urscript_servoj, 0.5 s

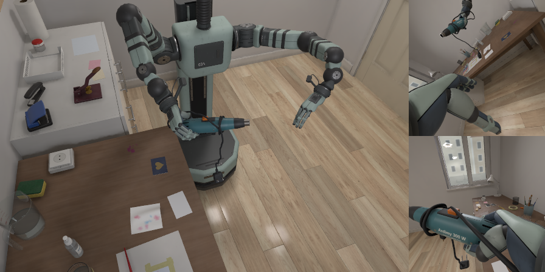R joints 157 24 0 103 -15 5 32, 628 -217 325, 44 71 -55, 87 -48 7, 21, tips 11 16 102, 18 54 105, 7 47 103, -10 46 100. L joints 102 47 96 65 69 -33 -126, 591 238 202, 10 -15 -98, -42 89 -18, 81, tips 13 11 103, 18 -89 104, 3 -90 105, -11 -90 102. Torso joints 622. Camera 1254 -400 1025, -64 21 -74, 32 95 0
servoj([2.7436, 0.4171, -0.0048, 1.7915, -0.2595, 0.0830, 0.5565]) # right
rq_move(188) # right
set_thumb([0.011, 0.016, 0.102]) # right
set_index([0.018, 0.054, 0.105]) # right
set_middle([0.007, 0.047, 0.103]) # right
set_ring([-0.010, 0.046, 0.100]) # right
servoj([1.7813, 0.8189, 1.6672, 1.1281, 1.1963, -0.5730, -2.1910]) # left
rq_move(0) # left
set_thumb([0.013, 0.011, 0.103]) # left
set_index([0.018, -0.089, 0.104]) # left
set_middle([0.003, -0.090, 0.105]) # left
set_ring([-0.011, -0.090, 0.102]) # left
set_torso([0.622])

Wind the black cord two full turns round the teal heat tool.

servoj([2.7174, 0.4779, -0.1409, 1.7342, -0.1255, 0.1708, 0.6222]) # right
rq_move(234) # right
set_thumb([0.022, 0.073, 0.065]) # right
set_index([0.017, 0.024, 0.087]) # right
set_middle([0.004, 0.037, 0.096]) # right
set_ring([-0.009, 0.043, 0.098]) # right
servoj([1.8728, 0.8622, 1.5484, 1.0737, 1.2253, -0.6792, -2.2678]) # left
set_thumb([0.013, 0.011, 0.104]) # left
set_middle([0.003, -0.089, 0.105]) # left
set_torso([0.624])
